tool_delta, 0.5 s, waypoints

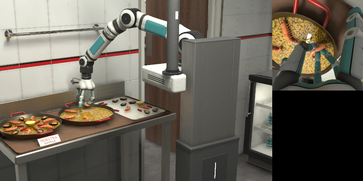R -303 640 2112, -5 100 -5, 99 6 14, 14, tips 0 -15 147, 106 -35 135, 9 13 146, -8 12 146, -105 -34 135. Base. Camera 705, 0 26 97, 100 0 0

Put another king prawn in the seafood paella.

R502501523500500504496t500502499i500500500m500498499r499498500l499500500 B500500500
